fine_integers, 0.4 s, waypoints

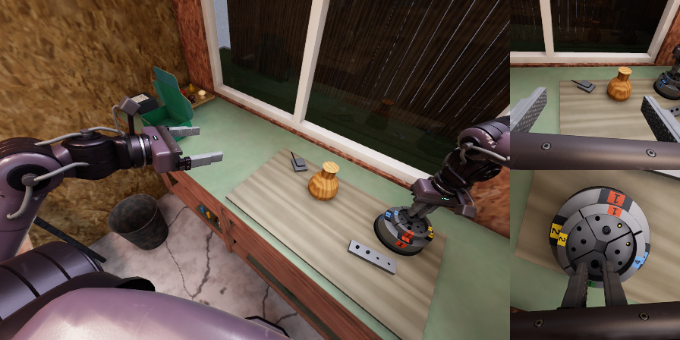R 588 -307 116, 0 0 -100, -15 99 0, 16. L 420 271 337, 79 -53 -31, -55 -84 4, 110. Base. Camera 128 30 636, 63 25 -74, 37 -93 0
58836,-30702,11564,2410,-31275,30,1612,42045,27118,33679,22012,-6233,15757,11000,0,0,0

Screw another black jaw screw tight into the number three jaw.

58754,-30732,11581,15765,-27109,46,1612,42054,27094,33704,22018,-6249,15764,11000,-4,-2,-1
